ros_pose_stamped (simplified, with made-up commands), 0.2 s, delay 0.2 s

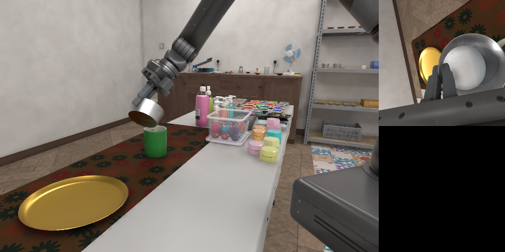R 562 424 898, -6 70 -71, 59 -56 -59, 6. Camera -191 545 1025, 90 -34 -26, -35 -93 1
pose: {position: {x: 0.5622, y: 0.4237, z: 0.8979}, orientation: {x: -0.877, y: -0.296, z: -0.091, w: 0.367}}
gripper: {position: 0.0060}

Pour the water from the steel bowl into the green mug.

pose: {position: {x: 0.5711, y: 0.4146, z: 0.9046}, orientation: {x: -0.860, y: -0.271, z: -0.060, w: 0.429}}
gripper: {position: 0.0000}
